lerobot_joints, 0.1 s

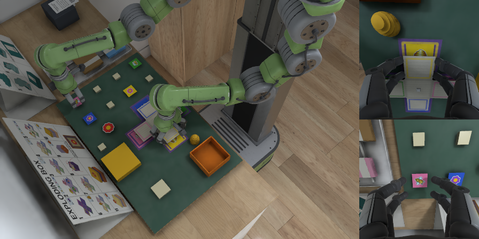R joints 12 34 12 51 41 -121 -61, 619 -315 926, 0 0 -100, 0 100 0, 50, tips 18 -33 147, 18 33 147, -18 33 147, -18 -33 147. L joints -26 -10 36 80 130 134 -23, 425 28 896, 0 0 -100, 100 0 0, 62, tips 18 39 146, 18 -39 146, -18 -39 147, -18 39 147. Torso joints 815. Base. Camera 727 509 2085, -27 -37 -89, -77 64 -3
{"right_j1.pos": 12.2, "right_j2.pos": 34.3, "right_j3.pos": 12.4, "right_j4.pos": 51.2, "right_j5.pos": 41.4, "right_j6.pos": -120.8, "right_j7.pos": -60.8, "right_grip.pos": 40, "right_thumb_x.pos": 18.4, "right_thumb_y.pos": -33.5, "right_thumb_z.pos": 146.7, "right_index_x.pos": 18.4, "right_index_y.pos": 33.0, "right_index_z.pos": 146.8, "right_middle_x.pos": -18.4, "right_middle_y.pos": 33.0, "right_middle_z.pos": 146.8, "right_ring_x.pos": -18.4, "right_ring_y.pos": -33.0, "right_ring_z.pos": 146.9, "left_j1.pos": -26.2, "left_j2.pos": -9.8, "left_j3.pos": 35.8, "left_j4.pos": 79.8, "left_j5.pos": 130.5, "left_j6.pos": 133.9, "left_j7.pos": -23.3, "left_grip.pos": 49, "left_thumb_x.pos": 18.4, "left_thumb_y.pos": 38.7, "left_thumb_z.pos": 146.3, "left_index_x.pos": 18.4, "left_index_y.pos": -38.9, "left_index_z.pos": 146.5, "left_middle_x.pos": -18.4, "left_middle_y.pos": -38.8, "left_middle_z.pos": 146.5, "left_ring_x.pos": -18.4, "left_ring_y.pos": 38.6, "left_ring_z.pos": 146.5, "t1.pos": 814.9, "forward.pos": 0.0, "left.pos": 0.0, "turn_left.pos": 0.0}

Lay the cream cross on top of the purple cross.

{"right_j1.pos": 12.2, "right_j2.pos": 34.3, "right_j3.pos": 12.4, "right_j4.pos": 51.2, "right_j5.pos": 41.4, "right_j6.pos": -120.8, "right_j7.pos": -60.8, "right_grip.pos": 41, "right_thumb_x.pos": 18.4, "right_thumb_y.pos": -34.0, "right_thumb_z.pos": 146.7, "right_index_x.pos": 18.4, "right_index_y.pos": 33.3, "right_index_z.pos": 146.9, "right_middle_x.pos": -18.4, "right_middle_y.pos": 33.3, "right_middle_z.pos": 146.9, "right_ring_x.pos": -18.4, "right_ring_y.pos": -33.3, "right_ring_z.pos": 147.0, "left_j1.pos": -26.2, "left_j2.pos": -9.7, "left_j3.pos": 35.6, "left_j4.pos": 79.8, "left_j5.pos": 130.7, "left_j6.pos": 133.5, "left_j7.pos": -23.1, "left_grip.pos": 48, "left_thumb_x.pos": 18.4, "left_thumb_y.pos": 38.7, "left_thumb_z.pos": 146.3, "left_index_x.pos": 18.4, "left_index_y.pos": -39.0, "left_index_z.pos": 146.5, "left_middle_x.pos": -18.4, "left_middle_y.pos": -38.9, "left_middle_z.pos": 146.5, "left_ring_x.pos": -18.4, "left_ring_y.pos": 38.7, "left_ring_z.pos": 146.6, "t1.pos": 814.9, "forward.pos": 0.1, "left.pos": 0.0, "turn_left.pos": 0.0}
